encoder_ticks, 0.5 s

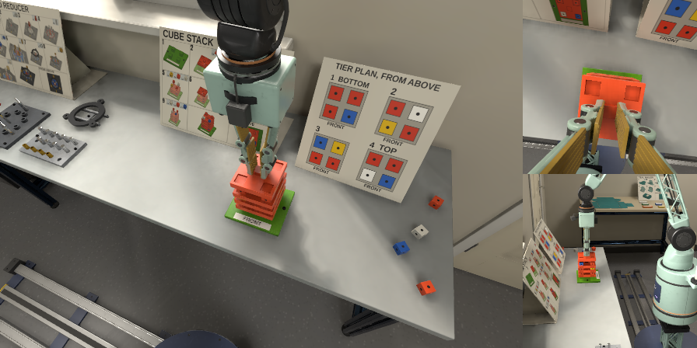R joints 6 18 129 0 33 -5, 561 -56 168, 0 0 -100, 0 -100 0, 19. Torso joints 28. Camera 247 -213 619, 53 26 -81, 38 -92 -4
2116,2254,3521,2044,2420,1986,19,28

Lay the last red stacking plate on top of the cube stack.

2115,2260,3525,2042,2408,1988,11,28
